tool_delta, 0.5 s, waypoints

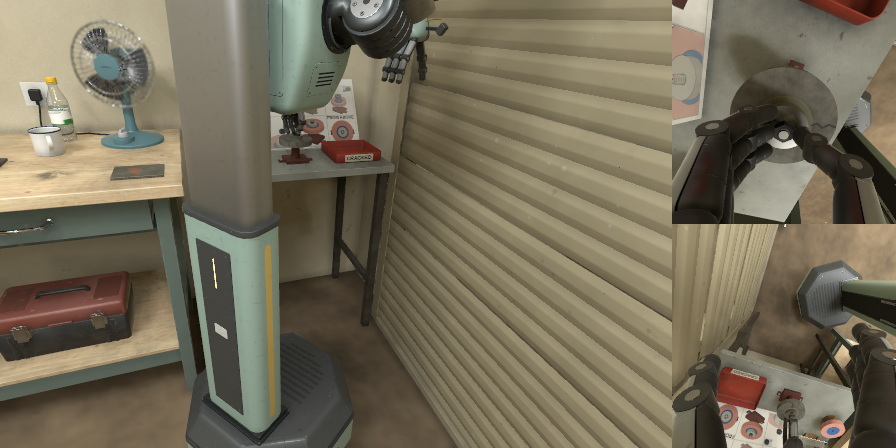R 203 110 1102, -1 100 -1, -69 -1 -73, 126, tips 0 -75 145, 23 74 147, 0 74 147, -23 74 147. L -131 356 1421, 0 100 0, 58 0 -81, 16, tips 0 18 145, 23 -15 146, 0 -16 147, -23 -18 146. Base. Camera 1326, 3 46 89, 100 -6 0

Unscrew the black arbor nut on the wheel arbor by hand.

R500500500r500500500 L500500500501500415484t500484493i500507497m500510496r500512497 B500500500
